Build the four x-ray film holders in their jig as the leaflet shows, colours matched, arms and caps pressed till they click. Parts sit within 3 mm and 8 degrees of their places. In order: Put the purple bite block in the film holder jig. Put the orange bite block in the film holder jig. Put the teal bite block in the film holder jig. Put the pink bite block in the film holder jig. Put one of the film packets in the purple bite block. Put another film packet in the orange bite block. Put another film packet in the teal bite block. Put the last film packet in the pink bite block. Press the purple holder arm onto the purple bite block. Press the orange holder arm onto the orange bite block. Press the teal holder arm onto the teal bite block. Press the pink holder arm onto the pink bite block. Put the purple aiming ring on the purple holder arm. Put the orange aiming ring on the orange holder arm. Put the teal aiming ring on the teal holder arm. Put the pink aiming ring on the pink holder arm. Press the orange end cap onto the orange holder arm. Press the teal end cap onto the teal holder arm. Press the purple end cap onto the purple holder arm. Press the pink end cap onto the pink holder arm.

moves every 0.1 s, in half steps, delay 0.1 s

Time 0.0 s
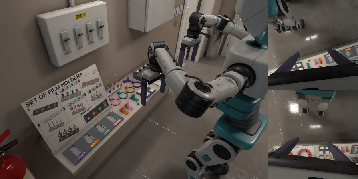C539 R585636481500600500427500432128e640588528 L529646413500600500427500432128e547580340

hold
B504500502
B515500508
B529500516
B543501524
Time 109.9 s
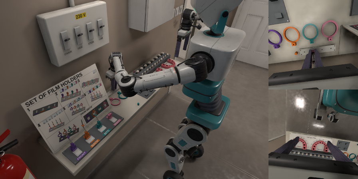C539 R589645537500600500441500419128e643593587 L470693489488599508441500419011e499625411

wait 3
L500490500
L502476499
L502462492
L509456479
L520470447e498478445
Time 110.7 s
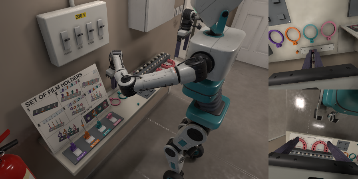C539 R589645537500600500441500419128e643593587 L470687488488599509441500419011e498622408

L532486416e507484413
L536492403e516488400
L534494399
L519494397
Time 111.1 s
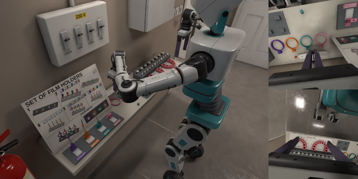C539 R589645537500600500441500419128e643593587 L477683470488599509441500419011e501619388

L500492396
L485490395
L477490397
L473492398
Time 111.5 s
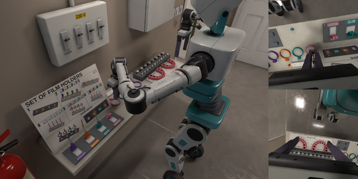C539 R589645537500600500441500419128e643593587 L476681447488599509441500419011e510612368

L470492401
L476496415
L481502432
L489512460
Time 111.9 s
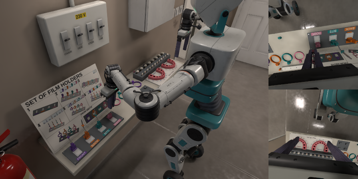C539 R589645537500600500441500419128e643593587 L471680427488599509441500419011e519606357

L496518486
L499512498
hold
L500500500
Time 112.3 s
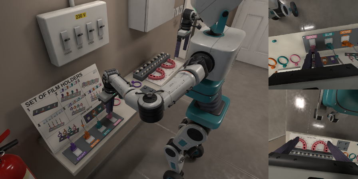C539 R589645537500600500441500419128e643593587 L470683424488599508441500419011e519606357

hold
L500502500
L500506500499502498500
L500510500
L500512500
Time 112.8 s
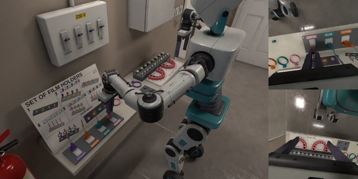C539 R589645537500600500441500419128e643593587 L470684424489599508440500420011e519606357

L500512500
L500508500
hold
hold
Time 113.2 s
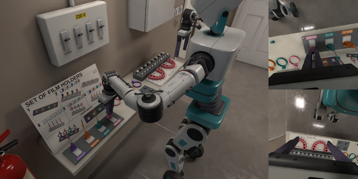C539 R589645537500600500441500419128e643593587 L470686424489599508440500420011e519607357

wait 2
L500506500
L500512500
L500516500
L500522500
L500524500
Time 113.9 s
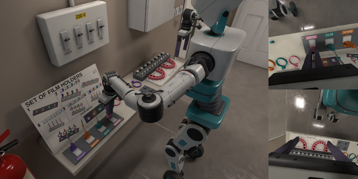C539 R590645537500600500441500419128e643593587 L470686424489599508440500420011e519607357

hold
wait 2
L500516500
L500508500
L500502500
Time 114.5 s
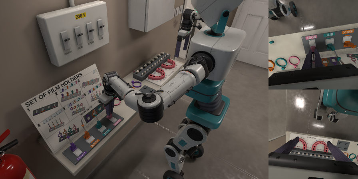C539 R590646537500600500441500419128e643593587 L470686424489599508440500420011e519607357

L500498500
L500496500
hold
hold
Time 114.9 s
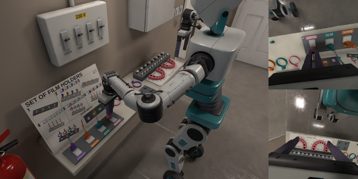C539 R589645537500600500441500419128e643593587 L470686424489599508440500420011e519607357

hold
hold
hold
hold
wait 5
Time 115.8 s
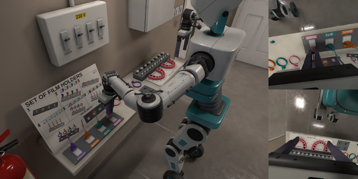C539 R589645537500600500441500419128e643593587 L470686424489599508440500420011e519607357

hold
hold
hold
hold
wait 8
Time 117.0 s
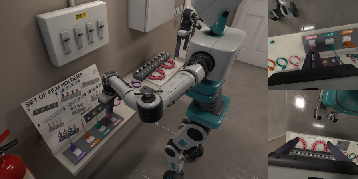C539 R589645537500600500441500419128e643593587 L470686424489599508440500420011e519607357

hold
hold
hold
hold
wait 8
